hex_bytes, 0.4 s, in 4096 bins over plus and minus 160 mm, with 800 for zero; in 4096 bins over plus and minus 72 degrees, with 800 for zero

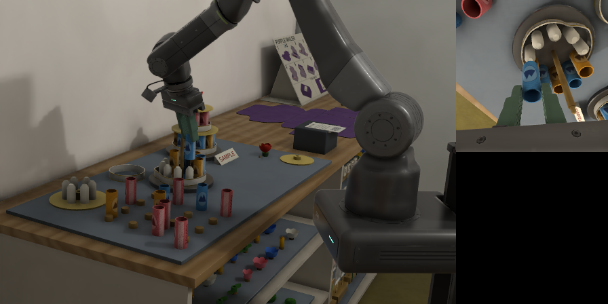R -73 441 1653, 22 96 19, -66 0 75, 24. Base. Camera 595, 1 28 96, 100 -5 0

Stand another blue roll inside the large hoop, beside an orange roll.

875801964800800800CFC800800800
